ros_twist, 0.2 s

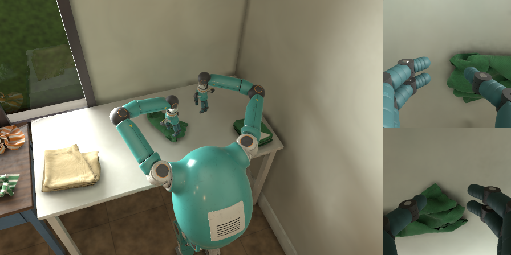R 525 -167 185, 4 5 -100, -99 -13 -4, 50, tips 0 -34 146, 12 33 147, -12 33 146. L 421 48 164, 0 0 -100, 93 36 0, 42, tips 0 30 146, 12 -29 147, -12 -29 147. Base. Camera -726 443 1608, 59 -27 -76, -37 -93 4

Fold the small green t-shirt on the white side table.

right_twist: {linear: {x: -0.040, y: -0.047, z: -0.012}, angular: {x: -0.10, y: 0.05, z: 0.29}}
right_gripper: {position: 0.051}
right_thumb: {thumb_x: 0.000, thumb_y: 0.000, thumb_z: 0.000}
right_index: {index_x: 0.000, index_y: 0.000, index_z: 0.000}
right_middle: {middle_x: 0.000, middle_y: 0.000, middle_z: 0.000}
left_twist: {linear: {x: 0.010, y: -0.021, z: -0.009}, angular: {x: 0.00, y: 0.00, z: 0.08}}
left_gripper: {position: 0.042}
left_thumb: {thumb_x: 0.000, thumb_y: 0.000, thumb_z: 0.000}
left_index: {index_x: 0.000, index_y: 0.000, index_z: 0.000}
left_middle: {middle_x: 0.000, middle_y: 0.000, middle_z: 0.000}
cmd_vel: {linear: {x: 0.000, y: 0.000}, angular: {z: 0.00}}
